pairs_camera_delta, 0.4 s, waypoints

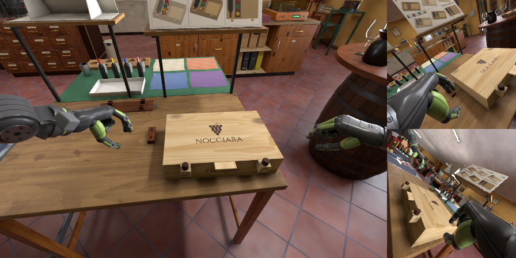R 370 36 512, -45 38 81, -64 -76 0, 14, tips 15 26 124, 15 67 126, 6 43 74, -10 40 66, -21 39 60. L -203 21 476, 32 61 72, -28 79 -54, 40, tips 15 -19 124, 24 -75 126, 6 -75 125, -10 -40 66, -22 -39 59. Base. Head -6 42. Camera 547, 0 -74 -67

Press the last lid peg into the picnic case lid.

R: grip=+1 thumb thumb_x=+0 thumb_y=+0 thumb_z=+0 index index_x=+0 index_y=+0 index_z=+0 middle middle_x=+0 middle_y=+0 middle_z=+0 ring ring_x=+0 ring_y=+0 ring_z=+0 little little_x=+0 little_y=+0 little_z=+0 | L: position x=-46 y=-7 z=+3 rotation rx=+0.3 ry=-2.1 rz=-7.6 grip=+1 thumb thumb_x=+0 thumb_y=+1 thumb_z=+0 index index_x=+0 index_y=+0 index_z=+0 middle middle_x=+0 middle_y=+0 middle_z=+0 ring ring_x=+0 ring_y=+0 ring_z=+0 little little_x=+0 little_y=+0 little_z=+0 | base forward=+0 left=+0 turn_left=+0.0
